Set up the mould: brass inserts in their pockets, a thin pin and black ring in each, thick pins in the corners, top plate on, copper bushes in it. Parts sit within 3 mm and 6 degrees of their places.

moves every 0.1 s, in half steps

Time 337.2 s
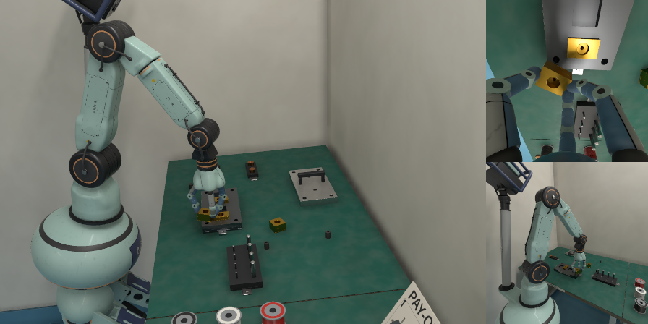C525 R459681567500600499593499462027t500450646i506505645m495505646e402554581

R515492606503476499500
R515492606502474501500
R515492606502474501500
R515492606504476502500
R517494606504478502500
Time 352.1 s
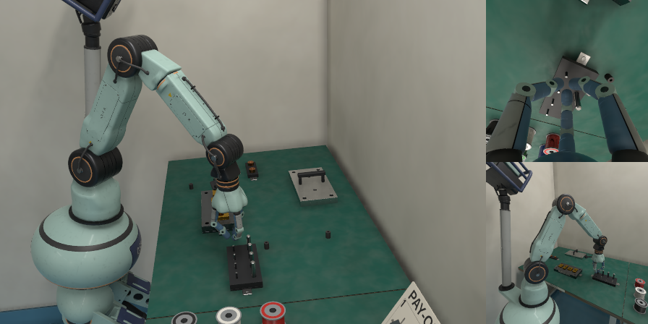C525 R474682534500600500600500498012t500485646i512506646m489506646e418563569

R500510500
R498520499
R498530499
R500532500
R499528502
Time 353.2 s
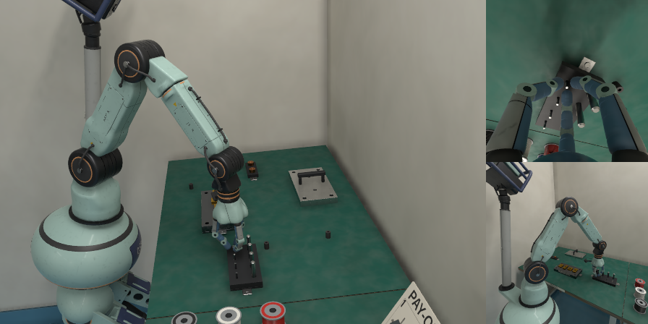C525 R473691534500600500600500498011t500487647i512507647m488507647e422566566

Rt500506500i495497500m504498500
Rt500506500i495497500m504498500
Rt500506500i495497500m504498500
Rt500501499i499499499m502499500
Rt500504497i494496496m505497497
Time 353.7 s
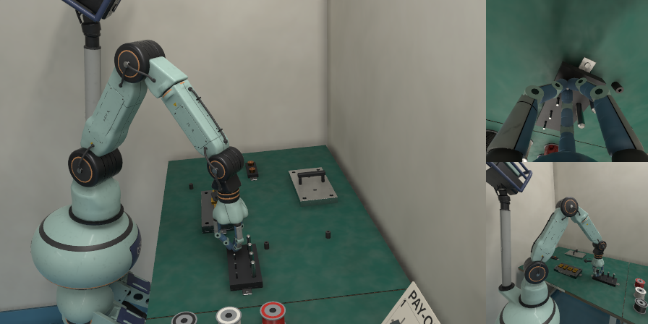C525 R473691534500600500600500498002t500492647i508505648m491505647e423566566

R500500500t500508495i489493492m511494493
R500490500t500512493i485492490m514492490
R500480500t500511494m513492491
R499474502
R500470506
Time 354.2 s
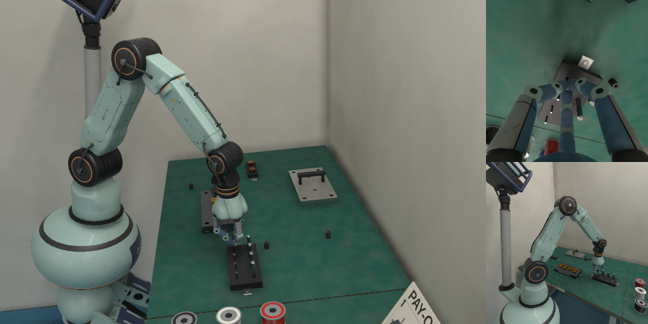C525 R473687534500600500600500498000t500493646i507504646m493504646e421564567

R497468523
R493468545
R487472568
R484480586
R484486597500500500500
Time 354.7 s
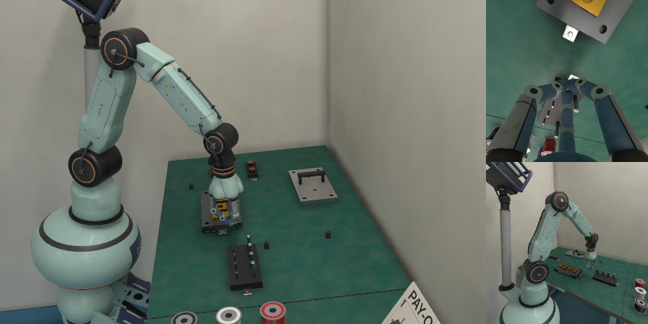C525 R471680551500600500600500498000t500493646i507504646m493504646e413559575

R484490599
R481492600
R481492600
R483492601
R484492599
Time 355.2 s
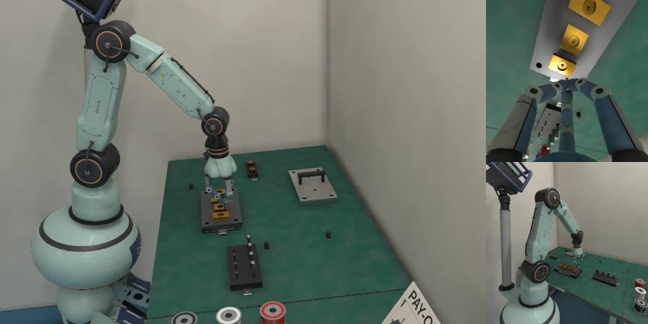C525 R467677578501600499600499498000t500493646i507504646m493504646e404555583

R484492599
R484492599
R484494599502500501500
R484496599
R486498587
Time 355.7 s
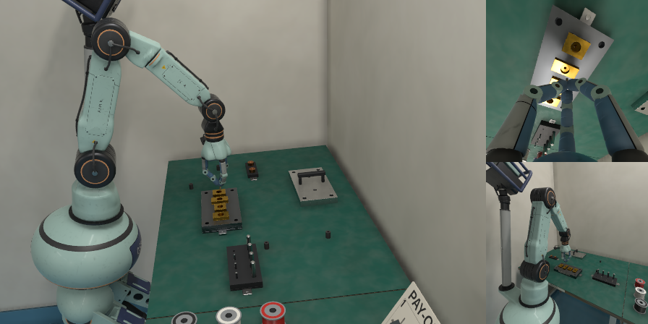C525 R462675605501600499600499498000t500493646i507504646m493504646e401554587

R487502575
R492508553
R496512531
R498510514
hold
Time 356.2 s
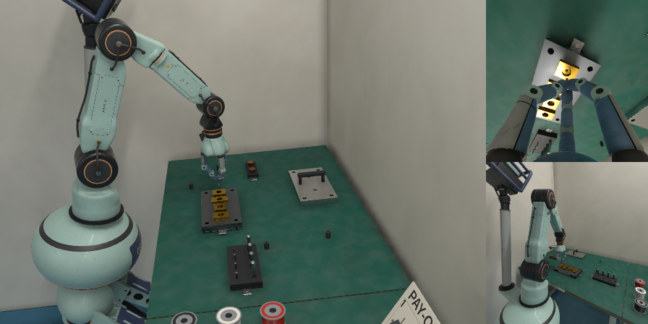C525 R461677615500600500600500498000t500493646i507504646m493504646e403555589

hold
hold
R500512500502500501500
R498524499i486494492
R499530497502500501500
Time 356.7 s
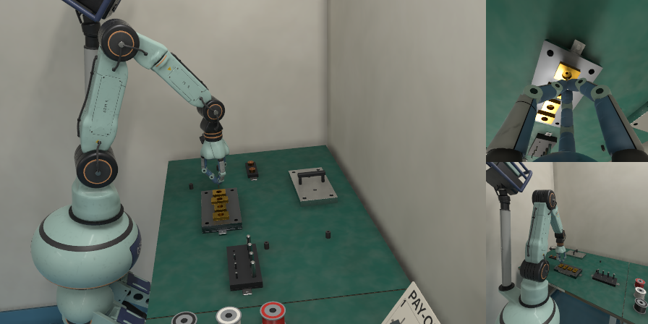C525 R461681615500600501600500498000t500493646i507504646m493504646e405556590

R501530498
R500524500502500501500
R500516500
R498512499
R500510500
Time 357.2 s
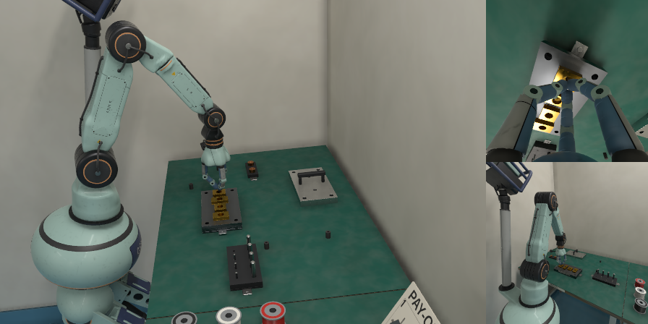C525 R460686615499600502600501498000t500493646i507504646m493504646e409557591

R500510500
R500512500
R500508500
hold
hold
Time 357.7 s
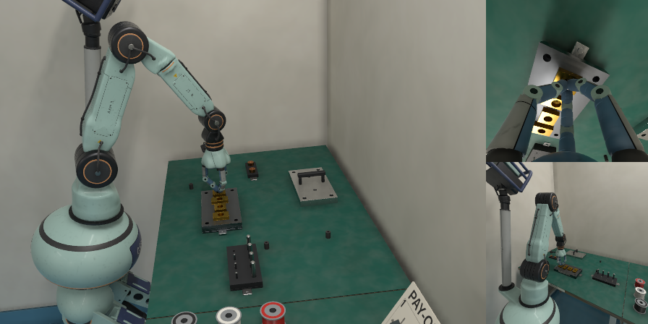C525 R461688615500600502600501498000t500493646i507504646m493504646e410558592

Rt500507496i489495494m510495494
R500498500t500503499i496498498m504498498
Rt500499500i501501500m499500500
R500498500t500497500i503502500m497501500
R500490500t500495500i504502500m496502500
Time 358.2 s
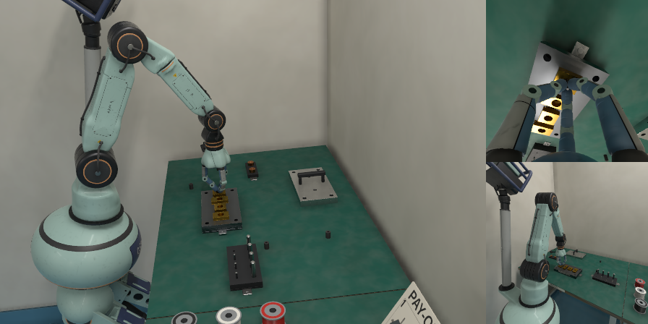C525 R461687615500600502600501498004t500491646i509505647m490505646e410558592

R502480496t500492500i505503500m494503500
R503472482t500494500m497502500
R506470464500498500500t500497500
R510476437500496500500
R515486415
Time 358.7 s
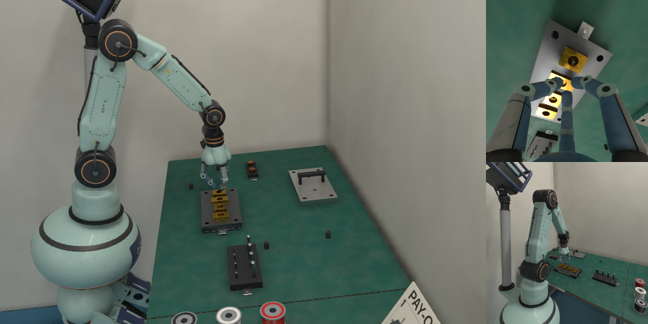C525 R462681604500600502600500500015t500484647i514508647m487508646e405555588

R516494401498498499500
R516500396498496499500
R517502395
R517504395498498499500
R519504395496496498500
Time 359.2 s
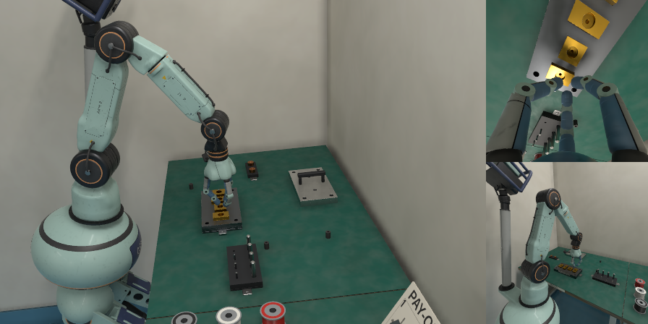C525 R466681576500600502600500502015t500484647i514508647m487508646e406556583

R519504395
R517504395497498501500
R517504395497498501500
R518504397498496499500
R519504395496496498500
